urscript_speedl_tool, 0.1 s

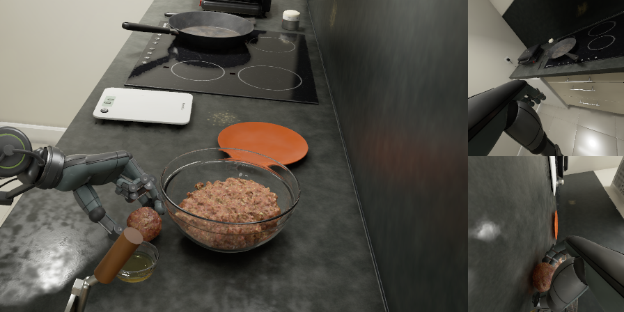R -105 566 756, 72 64 -26, 41 -9 91, 62, tips 18 15 148, 28 96 149, 7 95 149, -12 48 79, -26 46 71. L -639 383 1606, 0 100 0, -74 0 -67, 114, tips 18 13 147, 25 -124 148, 5 -124 149, -15 -125 145, -33 -123 122. Camera 594, 4 49 87, 100 -9 0

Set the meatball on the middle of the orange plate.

speedl(in_tool([0.000, 0.000, 0.000, 0.00, 0.00, 0.00]), a=5) # right
rq_move(148) # right
set_thumb([0.000, 0.000, 0.000]) # right
set_index([0.000, 0.000, 0.000]) # right
set_middle([0.000, -0.012, 0.001]) # right
set_ring([0.000, 0.000, 0.000]) # right
set_little([0.000, 0.000, 0.000]) # right
speedl(in_tool([0.000, 0.000, 0.000, 0.00, 0.00, 0.00]), a=5) # left
rq_move(0) # left
set_thumb([0.000, 0.000, 0.000]) # left
set_index([0.000, 0.000, 0.000]) # left
set_middle([0.000, 0.000, 0.000]) # left
set_ring([0.000, 0.000, 0.000]) # left
set_little([0.000, 0.000, 0.000]) # left
